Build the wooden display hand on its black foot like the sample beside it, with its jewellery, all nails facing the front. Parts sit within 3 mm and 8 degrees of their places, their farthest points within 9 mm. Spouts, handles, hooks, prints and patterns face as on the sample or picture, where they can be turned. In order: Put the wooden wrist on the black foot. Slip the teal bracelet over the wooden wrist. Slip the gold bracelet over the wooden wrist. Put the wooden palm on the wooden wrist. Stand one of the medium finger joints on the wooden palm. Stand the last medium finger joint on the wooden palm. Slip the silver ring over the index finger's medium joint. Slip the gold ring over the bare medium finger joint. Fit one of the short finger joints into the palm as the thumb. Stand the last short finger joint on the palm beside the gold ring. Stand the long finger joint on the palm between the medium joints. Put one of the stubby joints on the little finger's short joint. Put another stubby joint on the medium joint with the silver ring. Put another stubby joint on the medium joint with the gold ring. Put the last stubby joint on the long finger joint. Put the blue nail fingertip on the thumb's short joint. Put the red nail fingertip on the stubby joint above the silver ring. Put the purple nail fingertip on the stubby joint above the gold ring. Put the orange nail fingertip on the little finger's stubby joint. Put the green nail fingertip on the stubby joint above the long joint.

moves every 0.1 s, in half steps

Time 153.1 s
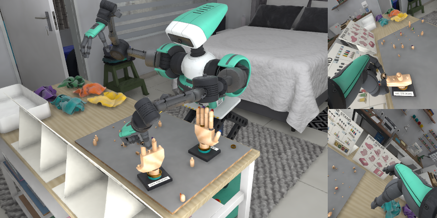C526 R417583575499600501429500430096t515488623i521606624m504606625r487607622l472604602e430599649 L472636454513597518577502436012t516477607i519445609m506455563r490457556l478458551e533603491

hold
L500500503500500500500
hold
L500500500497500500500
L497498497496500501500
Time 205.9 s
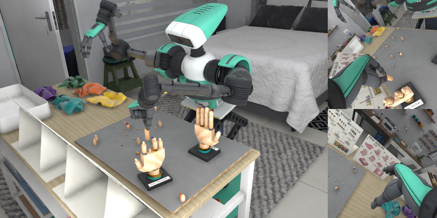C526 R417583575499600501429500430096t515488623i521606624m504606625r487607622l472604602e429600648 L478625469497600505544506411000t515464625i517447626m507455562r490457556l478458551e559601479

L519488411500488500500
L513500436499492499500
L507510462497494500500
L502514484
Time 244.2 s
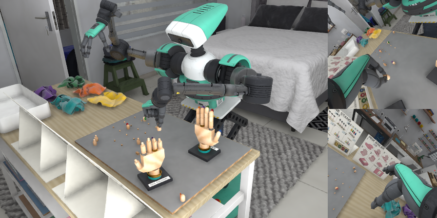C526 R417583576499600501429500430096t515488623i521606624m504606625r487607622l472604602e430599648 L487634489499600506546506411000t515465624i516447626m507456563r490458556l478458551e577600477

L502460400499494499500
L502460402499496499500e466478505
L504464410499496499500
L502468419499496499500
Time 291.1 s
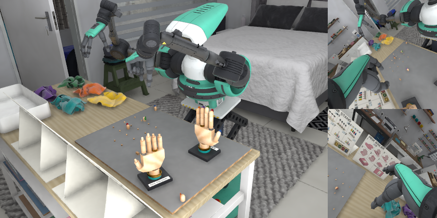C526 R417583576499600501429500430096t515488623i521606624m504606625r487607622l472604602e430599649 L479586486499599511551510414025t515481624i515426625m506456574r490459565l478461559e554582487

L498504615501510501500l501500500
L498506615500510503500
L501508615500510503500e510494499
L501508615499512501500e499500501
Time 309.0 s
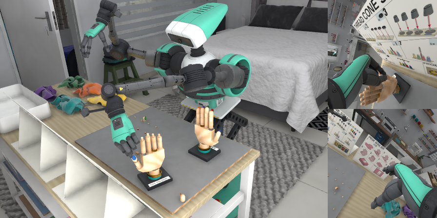C526 R417583576499600501429500430096t515488623i521606624m504606625r487607622l472604602e430599649 L463640448532594512486492599000t515460625i516448626m506457574r490460566l479461560e523596502

L506508503t501490497i502510497m500500499r500500499l500500499
L507510504t501487495i502514495m500500497r500500497l500500497
L506512503t501495498i501506498l501500497
L504514501t501494498m500500497r500500497
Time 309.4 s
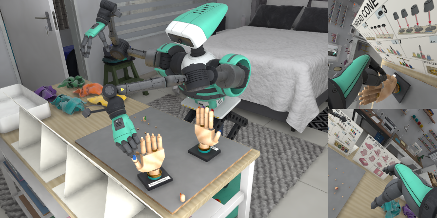C526 R417583576499600501429500430096t515488623i521606624m504606625r487607622l472604602e430599649 L464641449532594511486493599000t514460625i517450625m506457572r490460563l479461557e525595500

L504518501501500499500t502490497i502509497r500499498l500499499
L504520501t501490497i501508497
L506522500
L506526500
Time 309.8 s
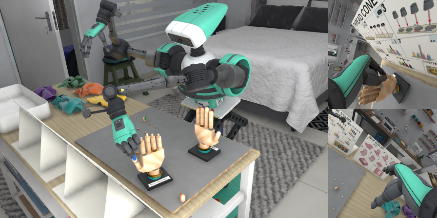C526 R417583576499600501429500430096t515488623i521606624m504606625r487607622l472604602e430599649 L464641449532594511486493599000t514460624i517450625m506457570r490459562l479460556e525595500

L507528501r500500501
L507530501
Lt501496500i500501500
L501516501t502490497i502509497m500500501l500501501
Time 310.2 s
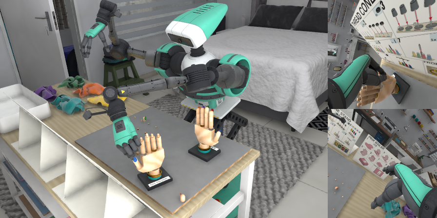C526 R417583576499600501429500430096t515488623i521606624m504606625r487607622l472604602e430599649 L465643449532594511486493599000t514459625i517449626m506457570r490459563l479460556e526596499

L500508500
L500504500
L500504500
Lt501492498i500507498
L501504501
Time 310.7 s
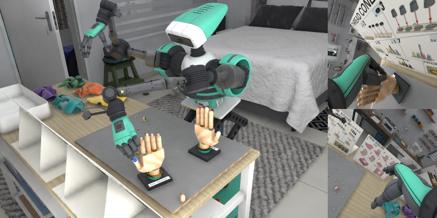C526 R417583576499600501429500430096t515488623i521606624m504606625r487607622l472604602e430599649 L464642449532594512486492599000t514459625i517449625m506457571r490459563l478461557e525596500

hold
L499490499501502501500t501495498i500504499
L490468496501506501500t501505500i499493501m500500501r500500502l501500501
L482456513503512506500t501517500i498480502m500500503l500500502
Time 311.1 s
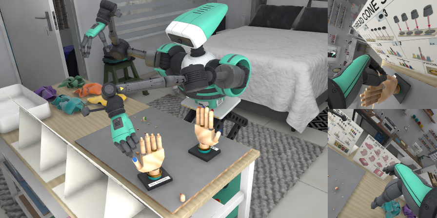C526 R417583575499600501429500430096t515488623i521606624m504606625r487607622l472604602e430599649 L463638448532594512489491599000t515462625i516446626m506457572r490459564l479461558e524596501

L477464545506522509500t500521500i498477501r500500502l500500502e527452493
L480480573506530511500t500516500i499484499r500500502
L484498592507534513500
L485512602508536514500
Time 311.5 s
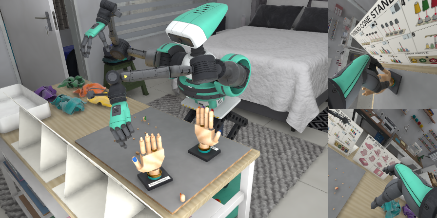C526 R417583576499600501429500430096t515488623i521606624m504606625r487607622l472604602e430599649 L458634464526596509511487599024t515480625i515426626m506457574r490459566l478461559e532586497

L486518606508536514500e547472479
L486520606507536513500e535476488
L486518606506536511500e526484492
L486516606504536513500e520488494
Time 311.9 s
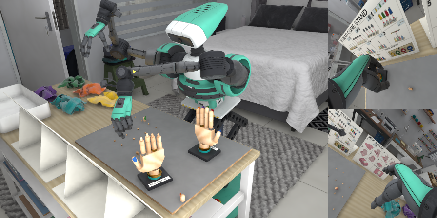C526 R417583576499600501429500430096t515488623i521606624m504606625r487607622l472604602e430599649 L455638486520598506538486592025t515481625i515426626m506457574r490459566l478461560e540582494

L486520606504536513500e511492497
L485520605506536511500e506494500
L485516605506536511500e501496501
L486518606503536511500e496498504
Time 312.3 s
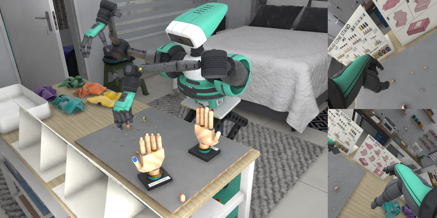C526 R417583576499600501429500430096t515488623i521606624m504606625r487607622l472604602e430599649 L452641507513599504561489578025t515481625i515426626m506457574r490459566l478461560e541581494

L486518606503536511500e493496507
L486518603503536511500e487498510
L486518603500536511500e482500513
L486520603500538511500e477500517
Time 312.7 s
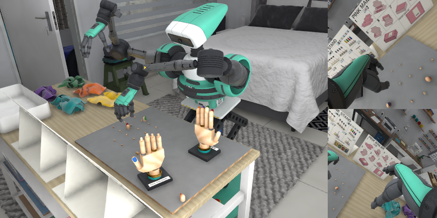C526 R417583576499600501429500430096t515488623i521606624m504606625r487607622l472604602e430599649 L449644526507600502578493562025t515481625i515426626m506457574r490459566l478461560e538581496

L485518605499538510500
L486524603499538510500
L488534599499536510500
L488550585499536510500
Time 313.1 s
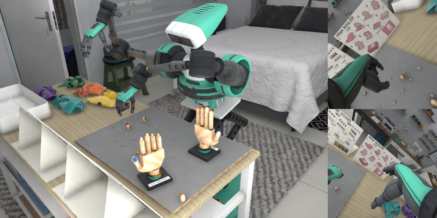C526 R417583576499600501429500430096t515488623i521606624m504606625r487607622l472604602e430599649 L446650550499600500593501536025t515481625i515426626m506457574r490459566l478461560e531582501

L490566561497534508500e474520511
L494572537497528508500e479524507
L497560517499518507500e489520500
L499542504500510503500
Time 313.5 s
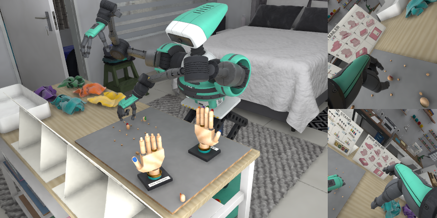C526 R417583576499600501429500430096t515488623i521606624m504606625r487607622l472604602e430599649 L444663557494600498598506519025t515481625i515426626m506457574r490459566l478461560e526588503

L499524499
L499510499
hold
hold
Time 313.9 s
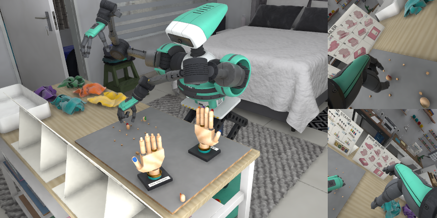C526 R417583576499600501429500430096t515488623i521606624m504606625r487607622l472604602e430599649 L444665557494600498598506518025t515481625i515426626m506457574r490459566l478461560e525589502

hold
L500496500500508500500
L500488500500518500500
L501480499500528500500
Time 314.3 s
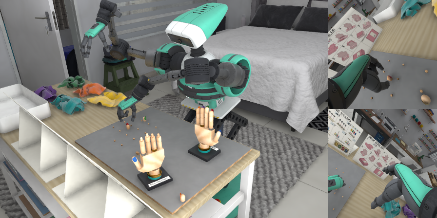C526 R417583576499600501429500430096t515488623i521606624m504606625r487607622l472604602e430599649 L444663557494600499599506510025t515481625i515426626m506457574r490459566l478461560e526589501

L501476499500534500500
L501474499500536500500
L500474500500536500500
L501476499501536499500e523490486
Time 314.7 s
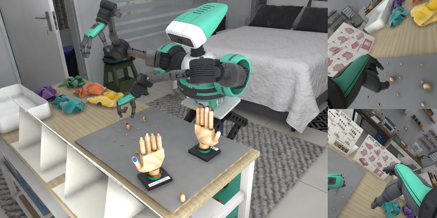C526 R417583576499600501429500430096t515488623i521606624m504606625r487607622l472604602e430599649 L444658557495600500599505484025t515481625i515426626m506457574r490459566l478461560e531588497

L501478499501536499500
L501494499501536501500
L501516499501536501500
L501528499501538501500
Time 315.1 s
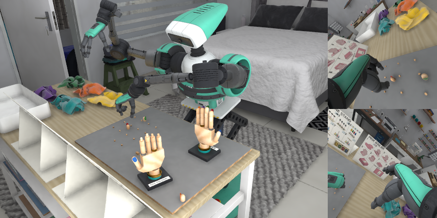C526 R417583576499600501429500430096t515488623i521606624m504606625r487607622l472604602e430599649 L444657556495600502591506459025t515481625i515426626m506457574r490459566l478461560e533591494

L500530500500538500500
L500528500500534500500
L499524501500528500500
L500524500500520503500
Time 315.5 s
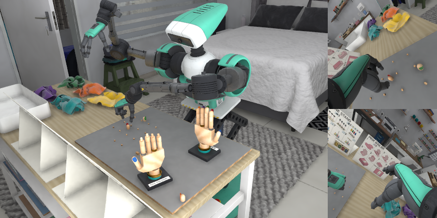C526 R417583576499600501429500430096t515488623i521606624m504606625r487607622l472604602e430599649 L444662557496600504579506439025t515481625i515426626m506457574r490459566l478461560e533601492

L500522500500512503500
L500518500500506500500
L499510501
L500506503
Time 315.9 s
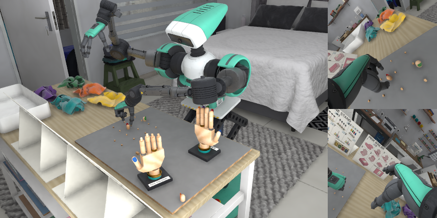C526 R417583576499600501429500430096t515488623i521606624m504606625r487607622l472604602e430599649 L444665557495600504577506436025t515481625i515426626m506457574r490459566l478461560e532605491

L501504501
hold
hold
Le500484503
Le499458510
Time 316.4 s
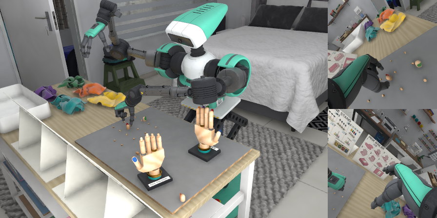C526 R417583575499600501429500430096t515488623i521606624m504606625r487607622l472604602e430599649 L444665557496600504577506436025t515481625i515426626m506457574r490459566l478461560e532604492

Le494436520
Le496430524
Le493432530
Le496438532
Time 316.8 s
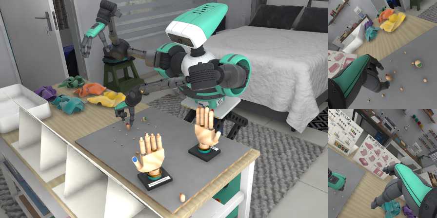C526 R417583576499600501429500430096t515488623i521606624m504606625r487607622l472604602e430599649 L444665557495600504577506436025t515481625i515426626m506457574r490459566l478461560e531591497

Le494444534
Le496452532
Le498460527
L501502499
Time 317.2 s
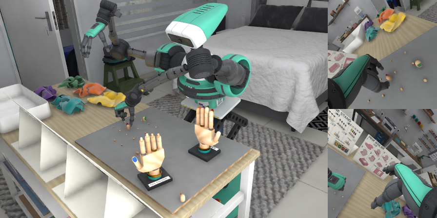C526 R417583576499600501429500430096t515488623i521606624m504606625r487607622l472604602e430599649 L444665557496600504576506436025t515481625i515426626m506457574r490459566l478461560e529582503

hold
hold
hold
hold
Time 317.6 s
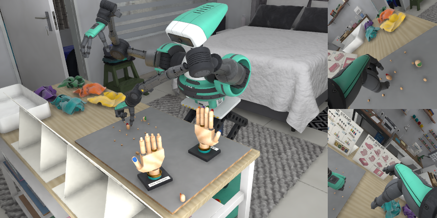C526 R417583575499600501429500430096t515488623i521606624m504606625r487607622l472604602e430599649 L444665557496600504576506436025t515481625i515426626m506457574r490459566l478461560e529581503

L499484501500508500500
L501468501500518500500e510526473
L503456500500528500500e513544462
L503460497500534500500e506552466
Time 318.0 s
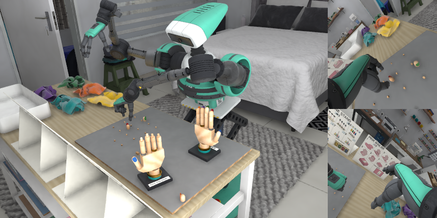C526 R417583576499600501429500430096t515488623i521606624m504606625r487607622l472604602e430599649 L444658557496600504566506425025t515481625i515426626m506457574r490459566l478461560e531586499

L501494499500534500500e495560477
L500532503500530500500
L499542504500520500500
L501538504500512500500
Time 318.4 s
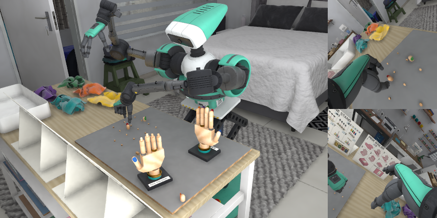C526 R417583576499600501429500430096t515488623i521606624m504606625r487607622l472604602e430599649 L444663557497600505551506414025t515481625i515426626m506457574r490459566l478461560e529598496

L500522500
L500514500500502500500
hold
hold
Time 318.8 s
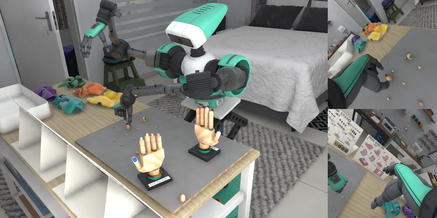C526 R417583575499600501429500430096t515488623i521606624m504606625r487607622l472604602e430599649 L444665557497600505550506413025t515481625i515426626m506457574r490459566l478461560e528600496

hold
Le499480507
Le497462514
L500502500e498452518
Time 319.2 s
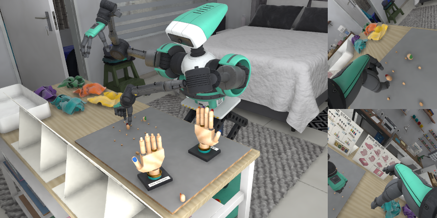C526 R417583575499600501429500430096t515488623i521606624m504606625r487607622l472604602e430599649 L444665557497600505550506413025t515481625i515426626m506457574r490459566l478461560e528597497

Le494454523
Le494456523
Le494466520
hold
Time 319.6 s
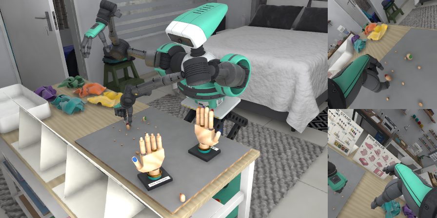C526 R417583576499600501429500430096t515488623i521606624m504606625r487607622l472604602e430599649 L444665557497600505550506413025t515481625i515426626m506457574r490459566l478461560e526589501

hold
hold
hold
hold
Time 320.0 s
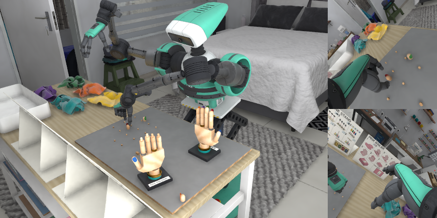C526 R417583575499600501429500430096t515488623i521606624m504606625r487607622l472604602e430599649 L444665557497600505550506413025t515481625i515426626m506457574r490459566l478461560e526589502

L500502500500512500500
L501504501500522500500e493530493
hold
L500504497500506500500
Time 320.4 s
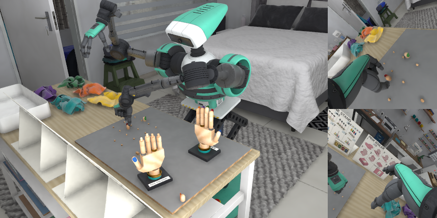C526 R417583576499600501429500430096t515488623i521606624m504606625r487607622l472604602e430599649 L445666557498600506541506409025t515481625i515426626m506457574r490459566l478461560e525593501

hold
hold
L501502501
hold
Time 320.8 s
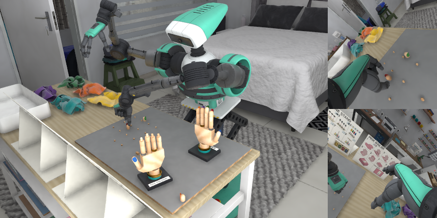C526 R417583576499600501429500430096t515488623i521606624m504606625r487607622l472604602e430599649 L445665557498600505540506409025t515481625i515426626m506457574r490459566l478461560e525593501

L501508501500504500500t500493500i500506500
L501518501500512500500e493528496
L501526501499514499500t500493500i500506500e493542493
L500532500t500494500i500506500e493536496
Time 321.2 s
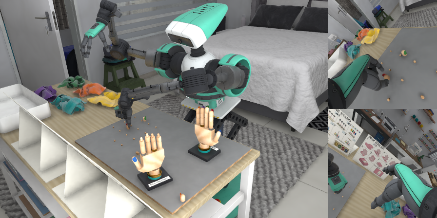C526 R417583576499600501429500430096t515488623i521606624m504606625r487607622l472604602e430599649 L445669557499600505534505406014t515474625i515432626m506457574r490459566l478461560e524599500

L500526500t500494500i500506500e499522496
L501518501t500495500i500506500e501514496
L500510500t500494500i501506500e501512496
L500506500t500494500i501506500e503502497
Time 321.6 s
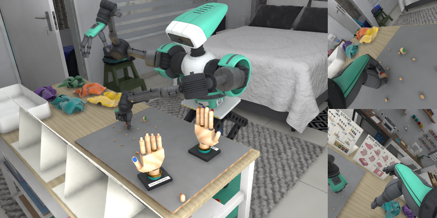C526 R417583576499600501429500430096t515488623i521606624m504606625r487607622l472604602e430599649 L445672557499600505534505406005t515468625i516439626m506457574r490459566l478461560e524603499

Lt500498499i500503499
Lt501494498i501507498m500500499r500500499
Lt501489496i502511496m500500497r500500497l501500497
L500502500t501486495i502514495
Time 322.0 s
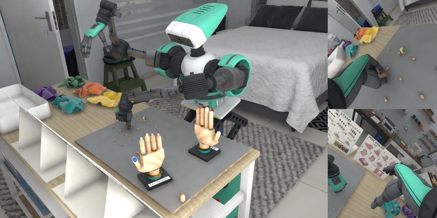C526 R417583576499600501429500430096t515488623i521606624m504606625r487607622l472604602e430599649 L445672557499600505534505406003t515467625i516440626m506457572r490459564l479461558e524603499

Lm500500497r500500497
Lt502486496m500500497r500500497l501500497
Lm500500497
Lm500500497r500500497
